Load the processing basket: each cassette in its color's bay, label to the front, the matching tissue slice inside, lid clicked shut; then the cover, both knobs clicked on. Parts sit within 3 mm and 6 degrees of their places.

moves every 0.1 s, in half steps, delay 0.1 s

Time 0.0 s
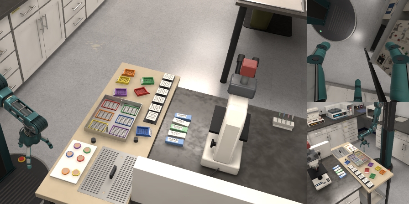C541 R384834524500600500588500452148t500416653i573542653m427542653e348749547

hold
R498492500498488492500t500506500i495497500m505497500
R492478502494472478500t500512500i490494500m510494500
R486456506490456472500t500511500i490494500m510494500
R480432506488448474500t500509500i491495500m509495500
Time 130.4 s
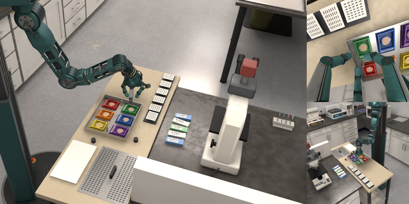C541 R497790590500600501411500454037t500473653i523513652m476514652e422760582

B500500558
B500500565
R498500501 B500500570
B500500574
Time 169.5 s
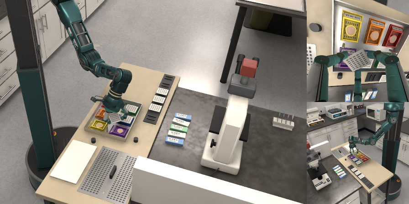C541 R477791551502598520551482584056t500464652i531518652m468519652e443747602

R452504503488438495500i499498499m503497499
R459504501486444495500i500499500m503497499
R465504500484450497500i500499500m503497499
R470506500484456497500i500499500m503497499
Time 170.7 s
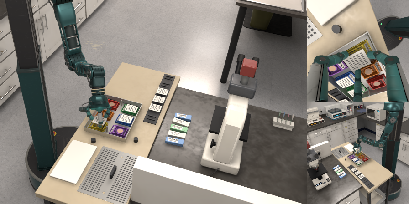C541 R461797550500600500476500597056t500464652i531518652m468519653e422762619

Ri500498500m503497499
Ri499498499m503497499
Ri499498499m503497499
Ri499498499m503497499
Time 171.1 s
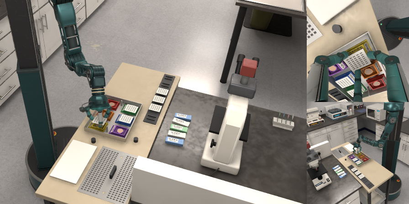C541 R461797550500600500476500597056t500464653i531518652m468519653e422762619

Ri500498500m503497499
Ri500498500m503497499
Ri500498500m503497499
R499502501i500498500m503497499
R497504500i500498500m503497499
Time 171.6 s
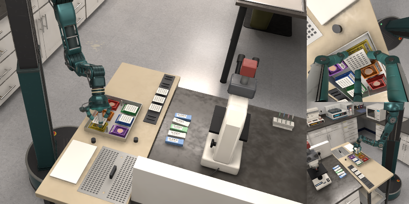C541 R461797550500600500476500597056t500464653i531518652m468519652e422762619

R497512500501500499500i500498500m503497499
R499522499i499498500m503497499
R500526500i499498500m503497499
R499520501i499498499m503497499
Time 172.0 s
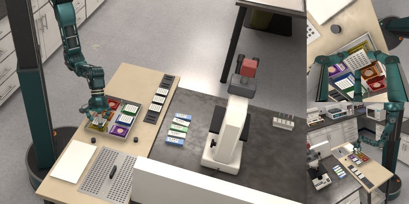C541 R460799550500600501475499597056t500464653i531518652m468518652e422762620

R499512501i500498499m503497499
R500508500i500498499m503497499
R500506500i500498500m503497499
R500504500i500498500m503497499
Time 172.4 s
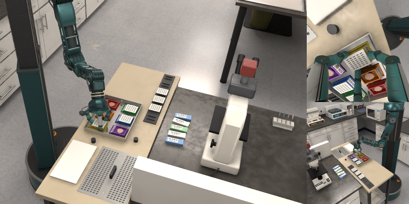C541 R460803550500600501476499597056t500464653i531518652m468519652e421763621

Ri500498500m503497499
Ri500498500m503497499
Ri500498500m503497499
Ri500498500m503497499
Ri500498500m503497499
Rt500501500i500499500m501498500
Rt500499500m500500501
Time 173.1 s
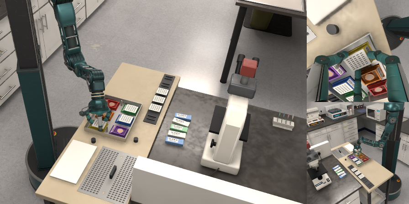C541 R460803550500600501476500597056t500464653i531518652m468518652e421763621

Ri501501500m499500500
Rt500498500i502501500m499501500
Rt500498500i503502500m498501500
Rt500497500i503502500m497502500
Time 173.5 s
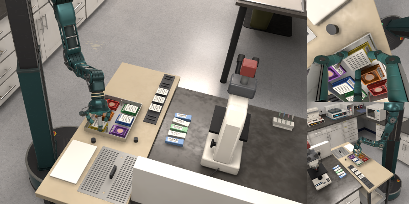C541 R460803550500600501476499597059t500462653i532519652m467519653e421763621

hold
Rt500498500m499501500
hold
Ri501501500
R500498500
R500492500
R500486500
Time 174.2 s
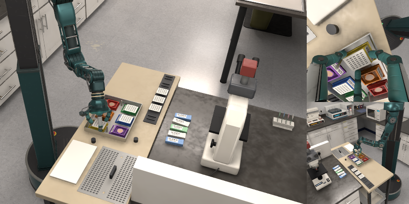C541 R460803550500600501476499597065t500459653i535520652m464521653e421763621

R503482500
R503484500t500506500i496498501m505497500
R503488500t500512500i491495501m510494500
Rt500511500i490494500m510494500
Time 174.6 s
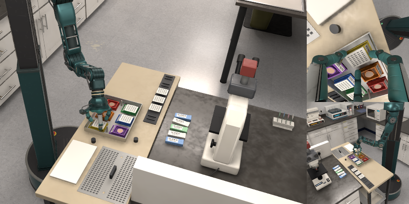C541 R461800550500600501476500597063t500460653i535520652m465520653e422762620

Rt500507498i491495498m509495498
Rt500502500i498499500m502499500
Rt500504499i495497499m505497499
Rt500511497i487493495m512493495
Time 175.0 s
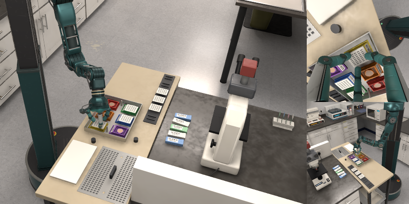C541 R461799550500600501476500597040t500471652i525514652m476514652e422762620

R500502500t500499500i500500501m500500501
R500504500i504502502
R500510500t500500502i501501503m499500503
R500516500t500503501
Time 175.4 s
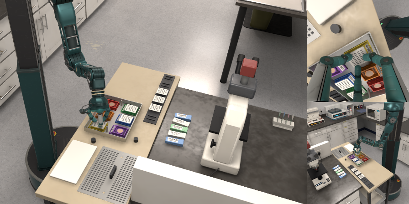C541 R461799550500600501476499597034t500473652i522512652m479512652e422762620

R499520501t500504501i495497500m505497500
R500524503t500505500i495497500m505497500
R500528503t500506500
R500530500t500506500i495497500m505497500
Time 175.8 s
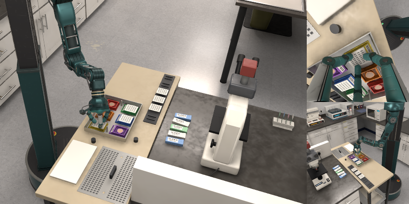C541 R461801550501600500476501597030t500477653i521512653m480511653e422762620

R501532501t500506500m505497500
R501532501t500506500i495497500m505497500
Rt500506499m506497499
Rt500506499
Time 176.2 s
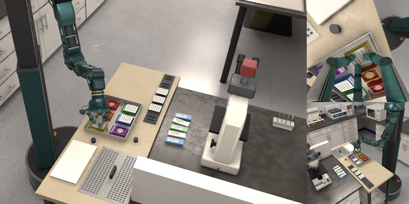C541 R461801550501600499476501597023t500484653i520512653m483510653e422762620

Rt500506500m505497500
R501524501t500490500i498499500m498501500
R501512501i497499500m497502500
R509490505t500489500i496498500m497502500
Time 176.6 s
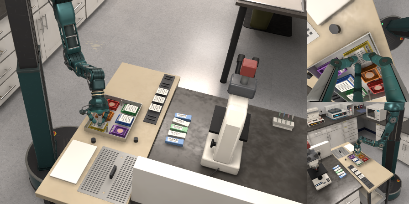C541 R461801550500600500476500597018t500489652i520512653m485509653e422762620

R521462513t500487500i502501500m492505500
R540452528t500488500i509505500m490506500
R561468546t500486500i514508500m487508500
R577488558t500486500i516509500m485508500
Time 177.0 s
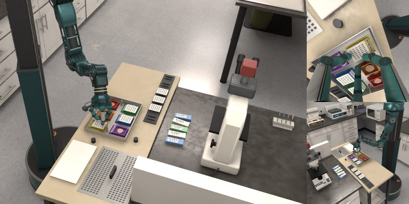C541 R465795553500600501476499597036t500471652i521512653m477513652e424762620

R585496561t500484500i517510500m485509500
R588500561t500483500i517510500m484509500
R588502561500500500500t500486500i513508500m487508500
R587500562
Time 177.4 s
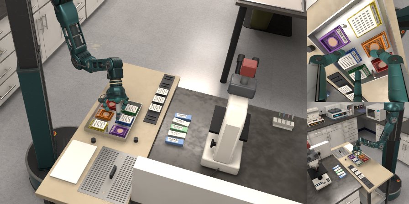C541 R482793566500600500476500597078t500452652i541523653m460523653e431761622

R587500562
R587500562
R587500562
R587500562
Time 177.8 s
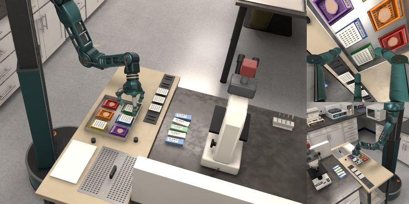C541 R501794579500600500476500597095t500444652i548528653m451528653e441758625

R587500562
R587500562
R587498562
R584502559
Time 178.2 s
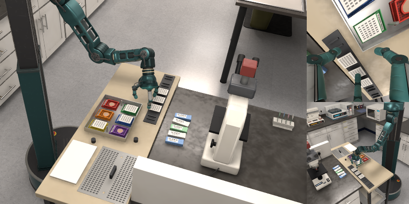C541 R519794592500600500476500597095t500444652i548528653m451528653e454751628

R580506558
R563508546
R540508528
R519506515
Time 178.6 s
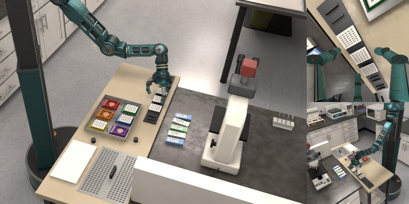C541 R535795604499600500476500597096t500444652i548528653m451528653e466742632

R506502505
hold
hold
hold
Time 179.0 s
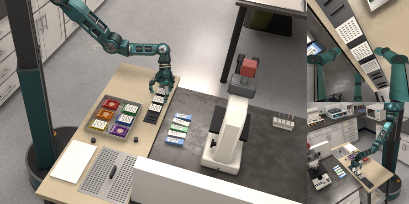C541 R538795605500600500476500597096t500444652i548528653m451528653e469740633

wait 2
R497500500t500503500i498499500m502499500
R494502500t500509500i493496500m507496500
R487506502t500512500i490494500m510494500
R483512504t500507500i494497500m506497500
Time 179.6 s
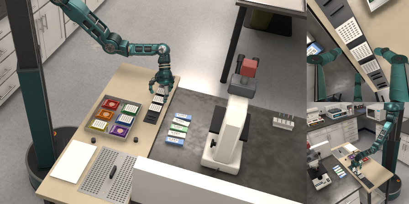C541 R537796605500600500476500597090t500447652i546527653m453527653e468740633

R485530505499498501500t500507499i491495499m509495499
R490544502t500502500i498499500m502499500
R494544500500500500500t500504499i495497499m505497499
R499530499t500513498i485491496m515491497
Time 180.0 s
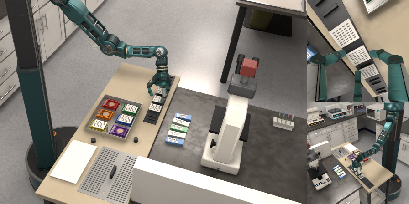C541 R535801606500600500475500597069t500457652i537521652m463522652e465743634

R500514500t500503500i496497499m504498500
Rt500496501i504502501m496502501
Rt500494501i508504502m494504501
hold
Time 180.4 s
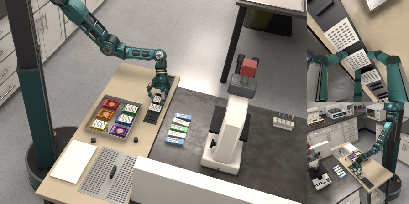C541 R534805606500600500475500597060t500461652i532519651m467519652e465743634

Rt500503500i498499500m502499500
Rt500505500i495497500m504498500
R500500500
Rt500505500i496497500m504498500
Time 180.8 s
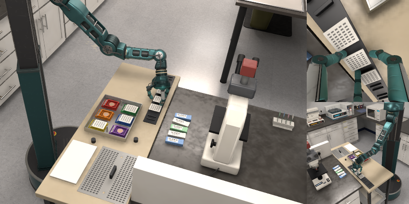C541 R534805606500600500475500597063t500460652i534520653m465520652e465744634

Rt500505500i495497500m504498500
Rt500499500m501500500
Rt500501500i499499500m502499500
Rt500504499i497498499m504498499
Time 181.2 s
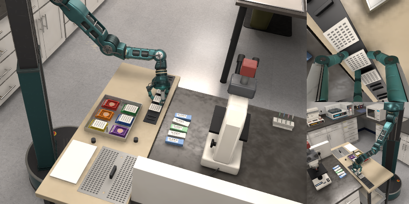C541 R534805606500600500475500597056t500463653i530517653m467519653e465743634

Ri498499499
Ri497498499m504497499
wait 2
R497486500
R491472498
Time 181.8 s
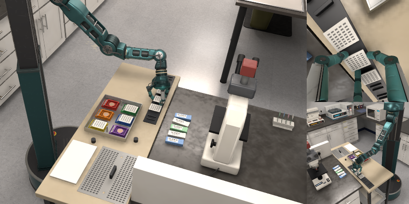C541 R534805606500600500475500597055t500464652i529517652m468519652e465743634

R470456492
R445450486
R421462480
R404482475
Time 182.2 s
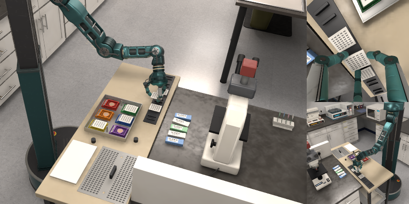C541 R528797604500600500475500597055t500464652i529517652m468519652e459748633

R397496474
R395500473
R398502473i498499499m503497499
R398502473m503496499
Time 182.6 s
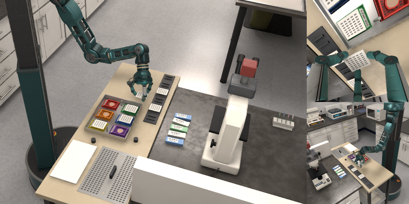C541 R508795599501600500475500597055t500464652i529517652m468519652e443758633

R398502473m503496499
R398502476m503496499
R405504477m503496499
R414508479m503496499
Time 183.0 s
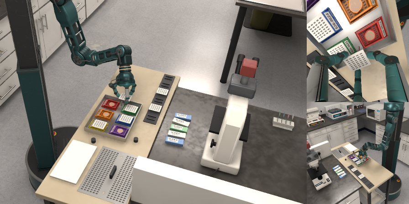C541 R486795593501600500475500597055t500464652i529517652m468519652e426764635

R440510483m503496499
R466508490m503496499
R487506496m503496499
R497502500i499499500m503496499
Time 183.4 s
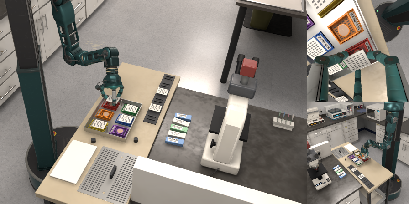C541 R472797590500600500475500597055t500464652i530517652m468518652e416766637

R500500500m503496499
Rm503496499
Rm503496499
Rm503496499
Rm503496499
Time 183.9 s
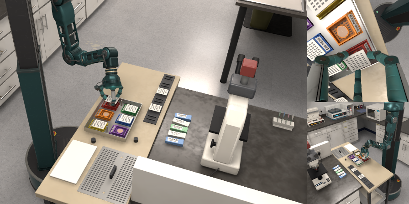C541 R472797590500600500475500597055t500464652i530517652m468518652e416766638

Rm503496499
Rm503496499
Rm503496499
Rm503496499
R497502500500498500500m503496499
R496508499m503496499
R497518500500498500500m503496499
R497526500m503496499
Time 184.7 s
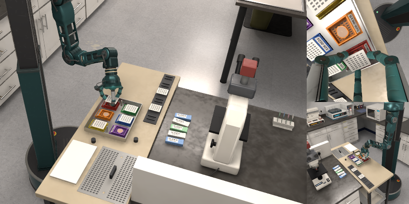C541 R471798590500600500474500597055t500464652i530517652m468518652e415766638

R499524501m503496499
R500516500m503496499
R500510500i498498499m503496499
R500508500i498498499m503496499
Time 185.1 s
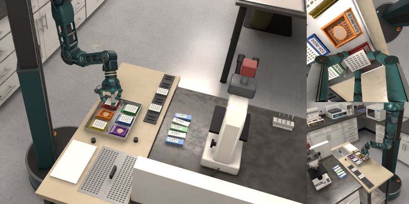C541 R471802590500600500474500597055t500464652i530517652m468518652e413766639

Ri499498500m503496499
R500504500i499498500m503497499
Ri499498500m503497499
Rm503497499
